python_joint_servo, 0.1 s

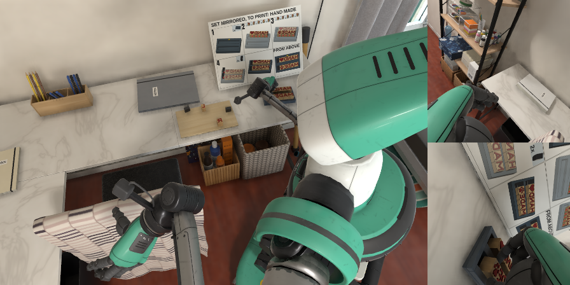R joints 8 12 9 110 -38 -101 24, 377 -462 37, -45 -34 -83, 58 -81 2, 12, tips 16 30 124, 15 69 126, 6 45 63, -10 43 56, -22 42 51. L joints 49 100 -16 144 -118 104 -13, 410 394 378, 80 6 -60, 23 -95 22, 96, tips 15 12 123, 21 -106 124, 4 -106 125, -13 -107 122, -28 -104 102. Torso joints 230. Base. Camera 91 424 981, 33 -47 -81, -86 -51 -5
right.servo_j([0.137, 0.214, 0.155, 1.924, -0.660, -1.765, 0.414])
right.gripper.move(0.012)
right.move_thumb(0.016, 0.030, 0.124)
right.move_index(0.015, 0.069, 0.126)
right.move_middle(0.006, 0.045, 0.063)
right.move_ring(-0.010, 0.043, 0.056)
right.move_little(-0.022, 0.042, 0.051)
left.servo_j([0.848, 1.752, -0.283, 2.505, -2.067, 1.812, -0.225])
left.gripper.move(0.096)
left.move_thumb(0.015, 0.012, 0.123)
left.move_index(0.021, -0.106, 0.124)
left.move_middle(0.004, -0.106, 0.125)
left.move_ring(-0.013, -0.107, 0.122)
left.move_little(-0.028, -0.104, 0.102)
torso.move(0.230)
base.move(0.000, 0.000, 0.000)

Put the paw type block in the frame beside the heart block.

right.servo_j([0.150, 0.220, 0.153, 1.950, -0.659, -1.791, 0.384])
right.gripper.move(0.014)
right.move_thumb(0.016, 0.029, 0.124)
right.move_index(0.016, 0.069, 0.125)
right.move_middle(0.007, 0.044, 0.063)
right.move_little(-0.021, 0.041, 0.052)
left.servo_j([0.849, 1.753, -0.283, 2.504, -2.067, 1.811, -0.225])
